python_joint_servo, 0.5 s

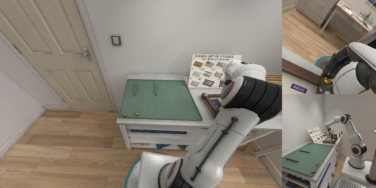R joints 30 28 80 -66 130 101, 453 -326 69, 0 0 -100, -100 -5 0, 26, tips 21 43 177, 34 90 178, 9 90 178, -14 57 94, -30 56 84. Torso joints 340. Base. Camera 22 167 609, 70 10 -71, 15 -99 0
arm.servo_j([0.516, 0.494, 1.399, -1.160, 2.269, 1.767])
arm.gripper.move(0.026)
arm.move_thumb(0.021, 0.043, 0.177)
arm.move_index(0.034, 0.090, 0.178)
arm.move_middle(0.009, 0.090, 0.178)
arm.move_ring(-0.014, 0.057, 0.094)
arm.move_little(-0.030, 0.056, 0.084)
torso.move(0.340)
base.move(0.000, 0.000, 0.000)

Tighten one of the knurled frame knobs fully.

arm.servo_j([0.421, 0.140, 1.880, -1.120, 1.465, 1.436])
arm.gripper.move(0.027)
arm.move_index(0.033, 0.091, 0.178)
arm.move_middle(0.009, 0.091, 0.177)
